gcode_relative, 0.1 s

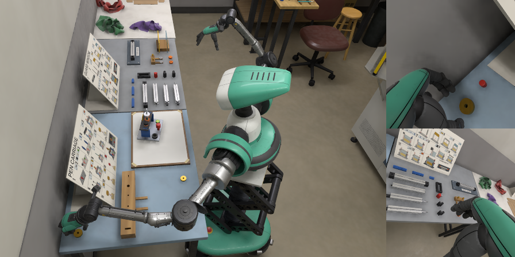R 404 -459 329, 0 1 -100, 100 0 0, 96, tips 15 -12 123, 21 106 124, 4 106 125, -13 107 122, -28 104 102. L 538 643 56, 0 0 -100, -94 -34 0, 48, tips 15 -15 124, 24 -78 125, 6 -79 125, -10 -40 66, -22 -39 59. Base. Camera -44 1011 1286, 21 -65 -73, -92 -38 6

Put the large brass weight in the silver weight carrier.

T2 G91 G1 X-0.2 Y0.3 Z-7.2 A-0.2 B-0.1 C0.3 S48.3
